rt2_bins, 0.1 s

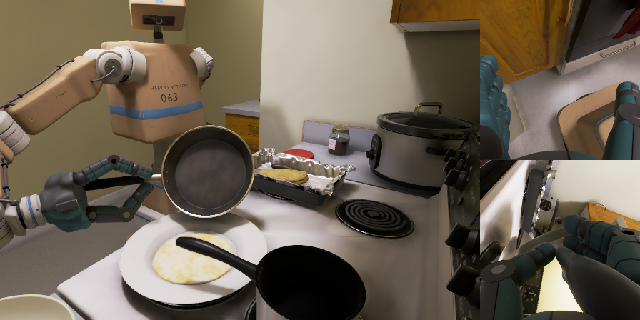R 431 -452 1031, 38 92 7, -33 6 94, 9, tips 0 -20 178, 43 15 183, 14 15 183, -14 15 183, -43 15 183. L 274 255 676, 59 -34 -73, -40 -91 11, 156, tips 0 97 180, 43 -93 183, 14 -93 183, -14 -93 183, -43 -93 183. Camera 923 -799 1288, -52 78 -34, 83 56 1

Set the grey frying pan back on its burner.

0 134 133 129 122 125 128 255 128 128 128 128 128 128 128 128 128 128 128 128 128 128 128 128 128 128 128 128 128 0 128 128 128 128 128 128 128 128 128 128 128 128 128 128 128
